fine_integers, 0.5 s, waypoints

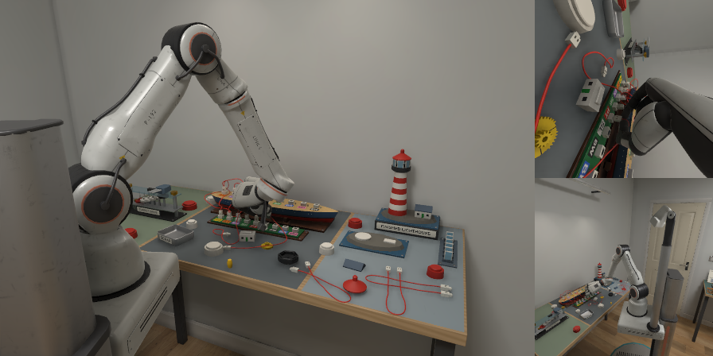R 603 -238 45, 71 -19 -68, 34 93 10, 0, tips 22 53 155, 26 78 157, 9 63 89, -14 59 80, -31 59 73. Base. Camera -574 -410 534, 95 11 -29, 11 -99 -2
60345,-23761,4544,4535,22768,-664,0,2248,5327,15476,2601,7752,15728,949,6339,8948,-1439,5910,7988,-3106,5935,7274,0,0,0

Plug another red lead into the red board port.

60250,-23578,3211,4520,22808,-660,0,2684,7084,14570,3017,5916,14672,944,6342,8927,-1503,6083,7947,-3032,5888,7325,0,-6,1
